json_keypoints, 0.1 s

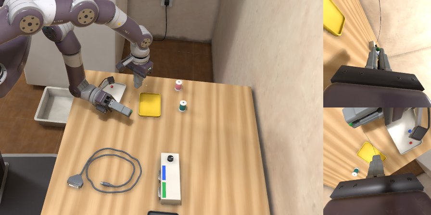R 531 40 910, 1 -1 -100, -74 68 -1, 0. L 490 -66 863, 84 -54 -3, -25 -43 87, 11. Camera 444 -1067 1974, 12 67 -73, 99 -7 9
{"right": {"points": [529.9, 40.7, 1030.0, 537.9, 33.1, 910.0, 523.2, 46.7, 909.9]}, "left": {"points": [389.3, -1.2, 866.2, 486.3, -72.9, 875.9, 493.8, -59.8, 849.3]}}

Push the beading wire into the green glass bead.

{"right": {"points": [528.7, 40.5, 1029.9, 537.5, 33.5, 910.0, 522.8, 47.1, 909.8]}, "left": {"points": [389.4, -1.2, 866.1, 487.6, -70.7, 871.3, 492.6, -62.1, 853.9]}}
